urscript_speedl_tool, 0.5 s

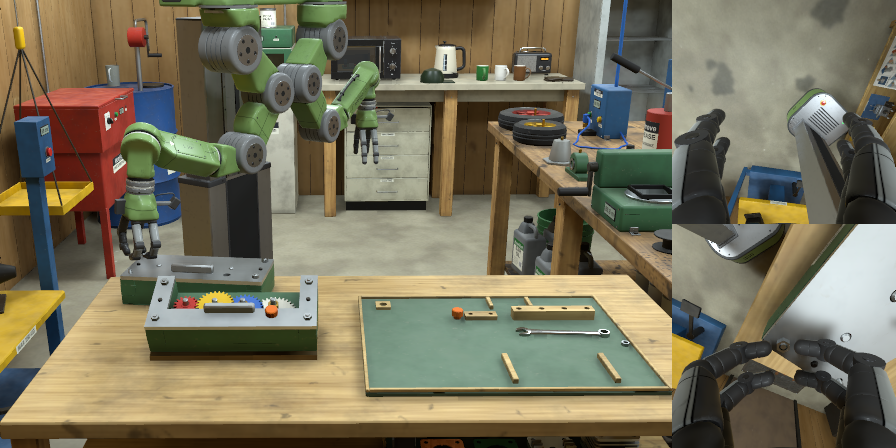R -439 568 1513, -10 99 -6, 56 0 -83, 21, tips 18 -19 130, 18 18 131, -18 18 130, -18 -18 130. L 94 520 2324, 0 100 0, 16 0 -99, 126, tips 18 74 147, 18 -74 147, -18 -74 147, -18 74 147. Base. Camera 1498, 0 31 95, 100 0 0

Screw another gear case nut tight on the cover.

speedl(in_tool([0.019, 0.031, -0.003, -0.25, 0.00, -2.08]), a=5) # right
rq_move(212) # right
set_thumb([0.000, 0.000, 0.000]) # right
set_index([0.000, 0.000, 0.000]) # right
set_middle([0.000, 0.000, 0.000]) # right
set_ring([0.000, 0.000, 0.000]) # right
speedl(in_tool([0.000, 0.000, 0.000, 0.00, 0.00, 0.00]), a=5) # left
rq_move(0) # left
set_thumb([0.000, 0.000, 0.000]) # left
set_index([0.000, 0.000, 0.000]) # left
set_middle([0.000, 0.000, 0.000]) # left
set_ring([0.000, 0.000, 0.000]) # left
set_base([0.000, 0.000, 0.000])
